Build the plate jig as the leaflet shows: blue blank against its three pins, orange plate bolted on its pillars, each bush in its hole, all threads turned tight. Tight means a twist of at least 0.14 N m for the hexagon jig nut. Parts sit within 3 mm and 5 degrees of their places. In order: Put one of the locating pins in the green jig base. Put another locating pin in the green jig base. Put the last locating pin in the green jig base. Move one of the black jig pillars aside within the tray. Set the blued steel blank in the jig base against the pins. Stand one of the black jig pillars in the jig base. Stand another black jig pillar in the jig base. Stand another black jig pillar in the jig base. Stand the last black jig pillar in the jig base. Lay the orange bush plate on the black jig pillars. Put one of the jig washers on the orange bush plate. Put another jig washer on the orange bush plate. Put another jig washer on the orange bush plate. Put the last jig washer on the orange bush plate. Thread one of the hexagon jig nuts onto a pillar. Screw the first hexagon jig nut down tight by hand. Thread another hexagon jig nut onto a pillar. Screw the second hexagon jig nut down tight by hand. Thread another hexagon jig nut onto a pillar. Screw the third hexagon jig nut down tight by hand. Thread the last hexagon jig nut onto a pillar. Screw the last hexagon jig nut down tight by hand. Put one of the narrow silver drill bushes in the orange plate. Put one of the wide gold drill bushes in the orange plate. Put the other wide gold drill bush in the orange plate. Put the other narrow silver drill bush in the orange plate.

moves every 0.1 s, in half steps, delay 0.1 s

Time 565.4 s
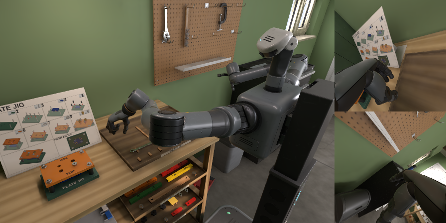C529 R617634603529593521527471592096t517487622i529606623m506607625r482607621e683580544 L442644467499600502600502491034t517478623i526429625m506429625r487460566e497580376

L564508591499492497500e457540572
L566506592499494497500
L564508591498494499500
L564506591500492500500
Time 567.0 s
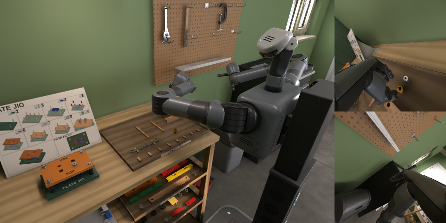C529 R617634603529593521527471592096t517487622i529606623m506607625r482607621e683580544 L493651539500600500599500514034t517478623i526429625m506429625r487460566e493599452

L507522507500494500500
L501516503
L500512500
L501508498
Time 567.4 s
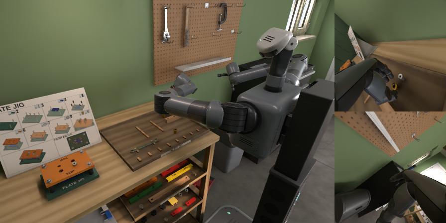C529 R617634603529593521527471592096t517487622i529606623m506607625r482607621e683580544 L494655540500600500599500517034t517478623i526429625m506429625r487460566e496600456

L500504500
hold
hold
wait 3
L498508496
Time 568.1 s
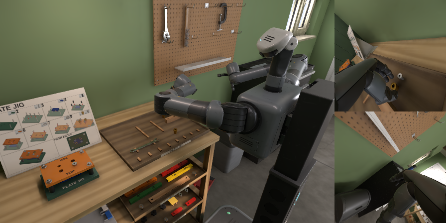C529 R617634603529593521527471592096t517487622i529606623m506607625r482607621e683580544 L494656540500600500599500517034t517478623i526429625m506429625r487460566e496601456

L494516494
L494520494
L497520498
L498516499
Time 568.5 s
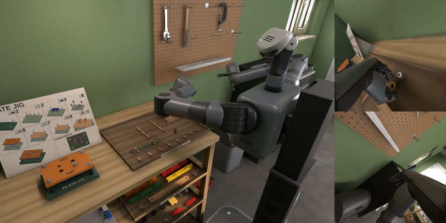C529 R617634603529593521527471592096t517487622i529606623m506607625r482607621e683580544 L493659539500600500599500517034t517478623i526429625m506429625r487460566e495602455

L500512500
L500506500499500502500
hold
L501500498500500500500
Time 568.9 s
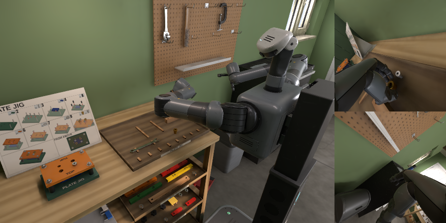C529 R617634603529593521527471592096t517487622i529606623m506607625r482607621e683580544 L493662539499600500599501517034t517478623i526429625m506429625r487460566e496603455

Lt500498501i500505500m500503500
Lt500495501i499507500m500505500
Lt500495500i499507500m500505500
Lt500493500i499507500m500505500
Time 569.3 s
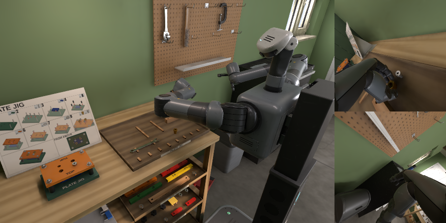C529 R617634603529593521527471592096t517487622i529606623m506607625r482607621e683580544 L494662539499600500599501517026t517475624i525434625m506432625r487460566e495603455

Lt500494500i499507500m500505500
Lt500495500i499507500m500505500
Lt500499499i500502499m500506500
Lm500506500
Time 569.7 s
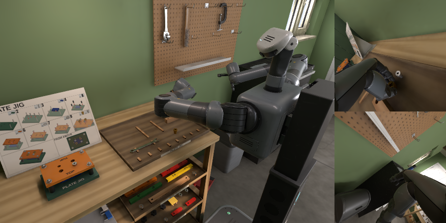C529 R617634603529593521527471592096t517487622i529606623m506607625r482607621e683580544 L493662539499600500599501517016t517471624i525440626m506438625r487460566e495603455

L500500500t501494498i499506498m500501499
Lt501489498i499508499m500501499r500500499
Lt501487498m500501498r500500497
Lt501489498m500503498
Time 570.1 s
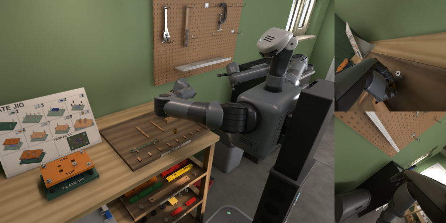C529 R617634603529593521527471592096t517487622i529606623m506607625r482607621e683580544 L493662539499600500599501517015t516471624i525441626m506439625r487460566e496603455

Li499508497r500500497
Lr500500497
hold
L500498500t502489497r500500497
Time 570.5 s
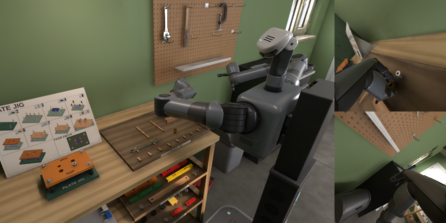C529 R617634603529593521527471592096t517487622i529606623m506607625r482607621e683580544 L493662539499600500599501517014t516470624i525441626m506439624r487460562e496603455

L500486500
L498472499t502488497m500504499r500499497
L496456495
L492446487e489458488
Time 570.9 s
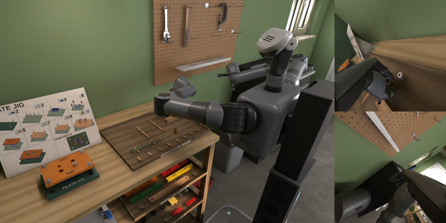C529 R617634603529593521527471592096t517487622i529606623m506607625r482607621e683580544 L493658539499600500599501517014t516470624i525441626m506439625r487459558e495602455

L475446469m500504498r500499499e478440468
L460454449t503487497e467454445
L445470427i499509497r500499499e465474423
L436480416500502500500m500504498r500499499
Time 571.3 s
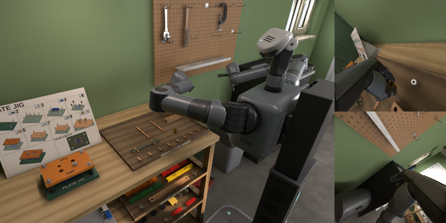C529 R617634603529593521527471592096t517487622i529606623m506607625r482607621e683580544 L487647531499600500599501517014t516470624i525441626m506440624r487458557e491593448

L431490413
L432490414498502499500
L434492415498502499500
L434494415500502500500e493482406
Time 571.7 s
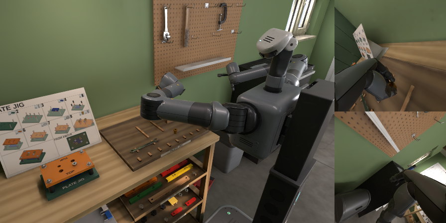C529 R617634603529593521527471592096t517487622i529606623m506607625r482607621e683580544 L472645513500600500599500515014t517470624i525441626m506440624r486457556e484590428

L432494414499502502500e501474409
L432494411e507480411
L433492412500502500500e512490410
L434492415
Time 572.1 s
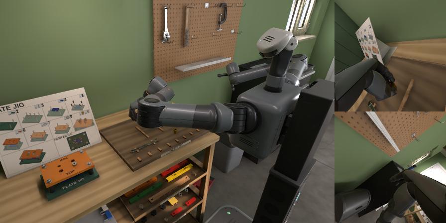C529 R617634603529593521527471592096t517487622i529606623m506607625r482607621e683580544 L458644494499600500599501514014t517470624i525441626m506440624r486457556e484586408

L432492414500502500500
L434492415
L434492415500502500500
L432494414
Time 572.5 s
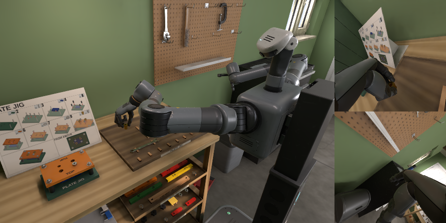C529 R617634603529593521527471592096t517487622i529606623m506607625r482607621e683580544 L443642476500600500599500512014t517470624i525441626m506440624r486457556e488583391

L432494414500502500500
L432492414
L434492415
L434492415502502501500
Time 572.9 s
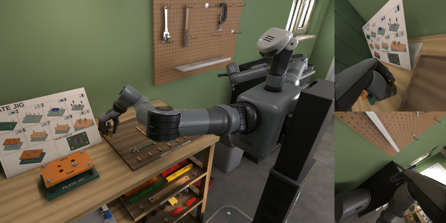C529 R617634603529593521527471592096t517487622i529606623m506607625r482607621e683580544 L428641457500600500599500511014t517470624i525441626m506440624r486457556e495579380

L434492415
L433494412500502500500t501486496
L432494414
L434494415499502502500
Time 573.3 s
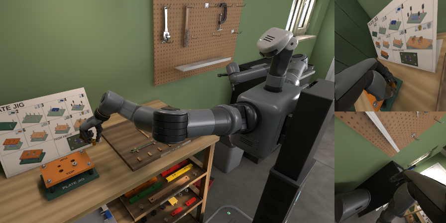C529 R617634603529593521527471592096t517487622i529606623m506607625r482607621e683580544 L414640439500600500600500509014t516470624i525441626m506440624r486457556e499576374

L440496424
L450500435500502500500
L461504447
L469508460502502501500
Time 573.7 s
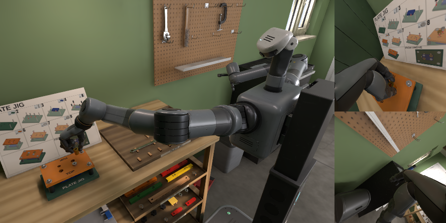C529 R617634603529593521527471592096t517487622i529606623m506607625r482607621e683580544 L402640423501600500600499508014t516470624i525441626m506439624r486457556e500576373

L481514475
L490518486
L496518495
L500512500
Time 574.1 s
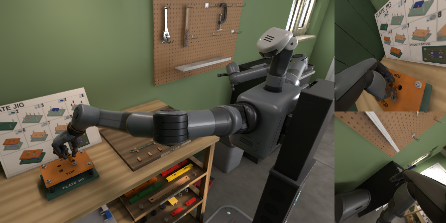C529 R617634603529593521527471592096t517487622i529606623m506607625r482607621e683580544 L398643419500600501600500507014t516470624i525441626m506439624r486457556e500577373

L502506501
L500504500
L500502500
hold
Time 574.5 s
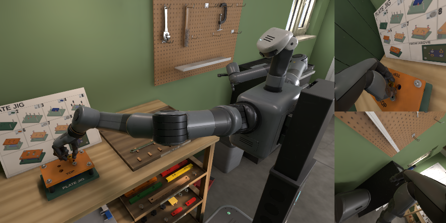C529 R617634603529593521527471592096t517487622i529606623m506607625r482607621e683580544 L398644419500600501600500507014t516470624i525441626m506439624r486457556e499577373

hold
Lt503487497m500504499
hold
hold
hold
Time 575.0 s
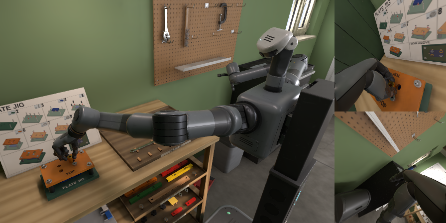C529 R617634603529593521527471592096t517487622i529606623m506607625r482607621e683580544 L398644419500600501600500507014t516470624i525441626m506439625r486457556e499577373

L502500501
L501502506504500501500
L500504507507500500500
L500504507507500500500
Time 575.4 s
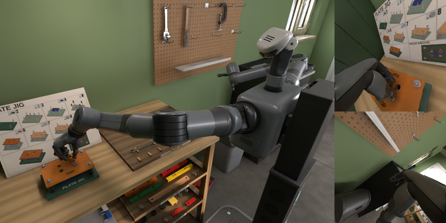C529 R617634603529593521527471592096t517487622i529606623m506607625r482607621e683580544 L398645419500600502600500507014t516470624i525441626m506439625r486457556e499577373

L500504507506500502500
L502502504506500502500
L502502501504500501500
L500504500
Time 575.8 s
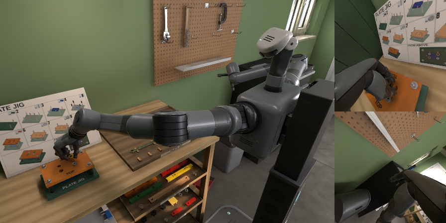C529 R617634603529593521527471592096t517487622i529606623m506607625r482607621e683580544 L398646421499600507600500507014t516470624i525441626m506439625r486457556e500577373

L500508500
L500510500
L500512500
L500512500
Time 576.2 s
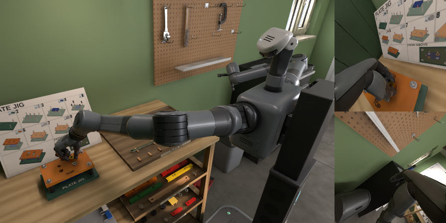C529 R617634603529593521527471592096t517487622i529606623m506607625r482607621e683580544 L398647421499600508600500507014t516470624i525441626m506439625r486457556e500577373

L500510500
L500512500
L500510500
L500500500
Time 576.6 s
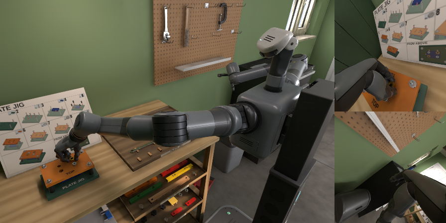C529 R617634603529593521527471592096t517487622i529606623m506607625r482607621e683580544 L398649421499600508600501507014t517470624i525441626m506440624r486457556e499578373

hold
hold
hold
hold
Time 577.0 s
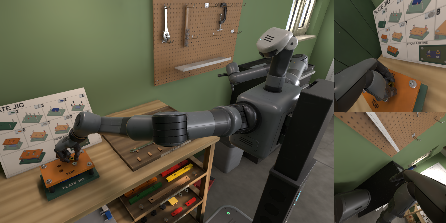C529 R617634603529593521527471592096t517487622i529606623m506607625r482607621e683580544 L398649421499600508600500507014t517470624i525441626m506440624r486457556e499578373

hold
Lt502491498i500506498m500502499
Lt500498500i500501500m500501500
Lt500501500i500499500m500499500
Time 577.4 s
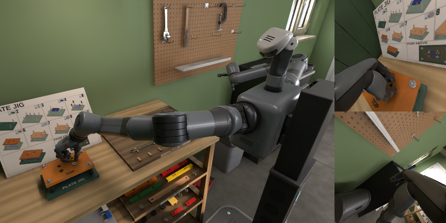C529 R617634603529593521527471592096t517487622i529606623m506607625r482607621e683580544 L398649421499600508600500507014t517471624i525441626m506440624r486457556e499578373

Lt500501500i500499500m500498500
Lt500501500i500498500m500497500
Lt500502500i500498500m500497500
Lt500506499i501492499m500493500r500501502
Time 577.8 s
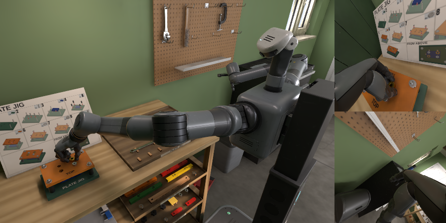C529 R617634603529593521527471592096t517487622i529606623m506607625r482607621e683580544 L398649421499600508600500507018t517473625i525438626m506437624r486457556e499578373

Lt500510499i501489499m500490500r500502506
Lt500506499i501492499r500503507
Lt500501500m500494501r500501506
Lt500498500m500496500r500500504
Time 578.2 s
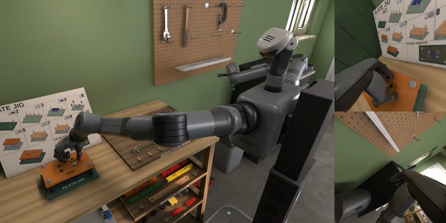C529 R617634603529593521527471592096t517487622i529606623m506607625r482607621e683580544 L398649421499600508600500507036t517481624i526429625m506428624r487460563e499578373

Lr500500503
Lm500498500r500500502
Lt500499500m500500501
Lm500501501
hold
Lm500501500
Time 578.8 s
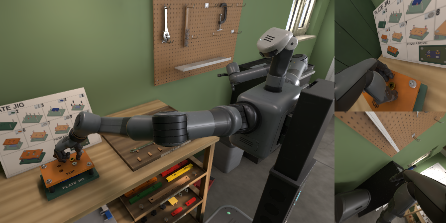C529 R617634603529593521527471592096t517487622i529606623m506607625r482607621e683580544 L398649421499600508600500507035t517478624i526428625m506426625r487460566e499578373

R500498500 L500500500
R500492500e500492500 L500494500m500502500e500492500
R500480500e500480500 L500480500e500478500
R500466500e500466500 L500466500e500466500
R500456500e500458500 L501456498e501460498
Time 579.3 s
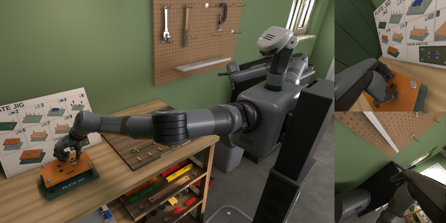C529 R617632603529593521527471592096t517487622i529606623m506607625r482607621e683577544 L398647421499600508600500507034t517478624i526428625m506428625r487460566e499576373

R500446500e501454498 L501446498e502454497
R501446498e501452498 L500446500e503452499
R501452498e501454498 L500450500e500454500
R500458500e500458500 L500456500e500458500
